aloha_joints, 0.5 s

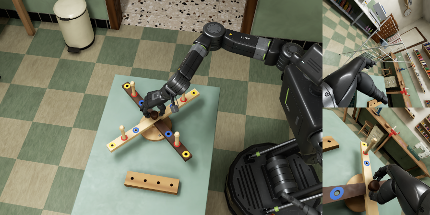R joints 99 34 -88 88 58 -77 65, 630 -158 113, 0 -1 -100, 99 -14 0, 39, tips 16 19 124, 24 73 126, 6 74 126, -10 42 57, -22 41 51. L joints -1 61 79 142 77 -92 129, 329 420 377, 88 -47 -6, -42 -84 34, 96, tips 15 12 123, 21 -106 124, 4 -106 125, -13 -107 122, -28 -104 102. Torso joints 205. Base. Camera 686 693 1464, -6 -54 -84, -99 16 -4
[-0.020, 1.057, 1.383, 2.484, 1.337, -1.603, 2.255, 1.00, 0.015, 0.012, 0.123, 0.021, -0.106, 0.124, 0.004, -0.106, 0.125, -0.013, -0.107, 0.122, -0.028, -0.104, 0.102, 1.735, 0.594, -1.530, 1.536, 1.010, -1.343, 1.133, 0.41, 0.016, 0.019, 0.124, 0.024, 0.073, 0.126, 0.006, 0.074, 0.126, -0.010, 0.042, 0.057, -0.022, 0.041, 0.051, 0.205, 0.000, 0.000, 0.000]

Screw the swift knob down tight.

[-0.020, 1.055, 1.382, 2.483, 1.335, -1.602, 2.253, 1.00, 0.015, 0.012, 0.123, 0.021, -0.106, 0.124, 0.004, -0.106, 0.125, -0.013, -0.107, 0.122, -0.028, -0.104, 0.102, 1.659, 0.669, -1.406, 1.329, 1.606, -1.058, -0.183, 0.41, 0.015, 0.019, 0.124, 0.024, 0.074, 0.126, 0.006, 0.073, 0.125, -0.010, 0.039, 0.064, -0.021, 0.039, 0.059, 0.206, 0.000, 0.000, 0.000]
